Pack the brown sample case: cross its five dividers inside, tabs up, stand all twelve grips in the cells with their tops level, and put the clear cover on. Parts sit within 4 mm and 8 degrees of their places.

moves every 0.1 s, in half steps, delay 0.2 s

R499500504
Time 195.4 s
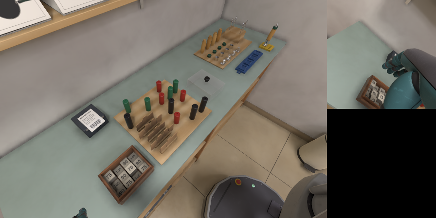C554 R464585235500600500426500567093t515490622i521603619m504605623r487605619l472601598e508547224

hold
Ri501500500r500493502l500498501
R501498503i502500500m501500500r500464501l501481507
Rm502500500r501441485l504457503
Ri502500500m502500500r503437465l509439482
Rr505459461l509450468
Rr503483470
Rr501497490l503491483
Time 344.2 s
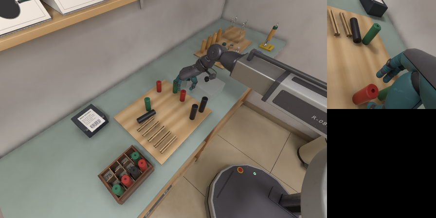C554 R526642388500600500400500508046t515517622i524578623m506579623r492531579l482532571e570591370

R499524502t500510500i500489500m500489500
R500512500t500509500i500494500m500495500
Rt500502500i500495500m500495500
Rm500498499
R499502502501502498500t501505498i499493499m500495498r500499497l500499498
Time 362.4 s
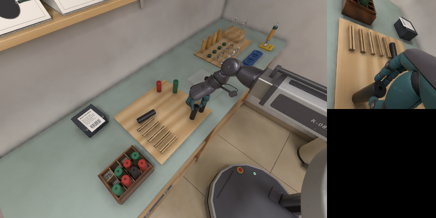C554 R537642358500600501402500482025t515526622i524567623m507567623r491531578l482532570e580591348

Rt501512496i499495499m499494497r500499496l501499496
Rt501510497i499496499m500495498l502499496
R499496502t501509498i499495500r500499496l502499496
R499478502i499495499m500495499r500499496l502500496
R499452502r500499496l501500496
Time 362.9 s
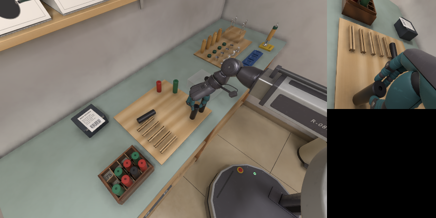C554 R537642357500600501402500482023t515527621i524566623m506565622r492531575l482531567e580591347

R496424499r500499496l501499496
R490406492500502500500t500510497r500499496l500499496
R477400482500504500500t500512497i500495499m500494498r500499496l500500496
R464406469498504499500t501513496i499494499m500493497r500499496
R450420455498504499500t501514496r500499496
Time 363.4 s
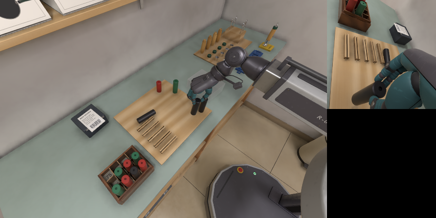C554 R536627357500600501401500483023t515527622i523566623m506565623r492529570l484530561e580579346

R439434443t501514496i499492499m500492497r500500496l501500499
R431452435500504500500
R426468431499504502500
R423482429499504502500
R419492426
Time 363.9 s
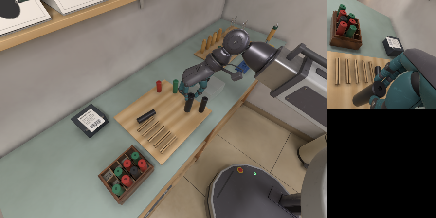C554 R523608344501600501401501486023t515528622i524566623m506565623r492528566l483531557e568563336

R419498426497504501500
R421500427
R423500428499504502500
R421500427
R420500424499504502500
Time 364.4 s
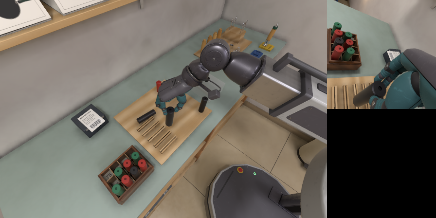C554 R502605325501600500401501490023t515527622i524565623m506565623r492528565l484531557e550561320

R421500427499504502500
R421500427499504502500
R423500428
R421500427499504502500
R419500426499504502500
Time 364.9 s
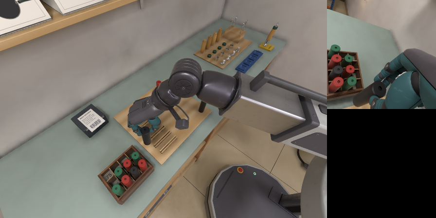C554 R481605305501600501400501493023t515527622i524565623m506565623r492528565l484531557e532560304

R421498427499504502500
R423500428
R429506434499504502500
R439514443
R461528466
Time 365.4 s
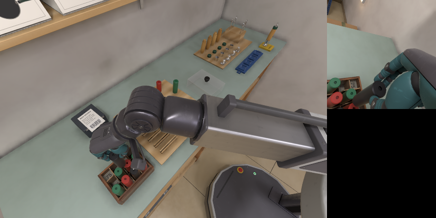C554 R458606283501600501400501496023t515527622i524565623m506565623r492528565l484531557e509560284

R486536491
R501526503
hold
hold
hold
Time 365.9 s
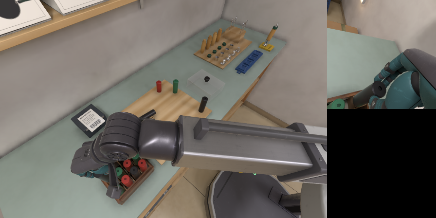C554 R452612277500600501400500498023t515527622i524565623m506565623r492528565l484531557e504566280

R496510505494500498500
R494526506489500494500
R496542507491500495500
R498548506
R501546504
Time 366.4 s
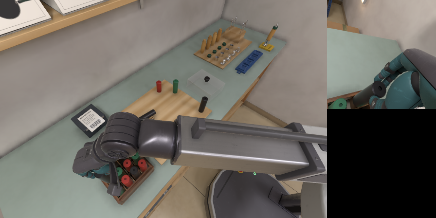C554 R451615277502600497400502498023t515527622i524565623m506565623r492528565l484531557e503568282

R501540503
R501536503
R499534502
R501534503
R501536503
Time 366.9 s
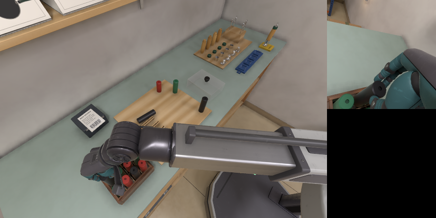C554 R451626277503600496400503498023t515527622i524565623m506565623r492528565l484531557e502577282

R501538503
R499542502
R499538502
R501530503
R501518503
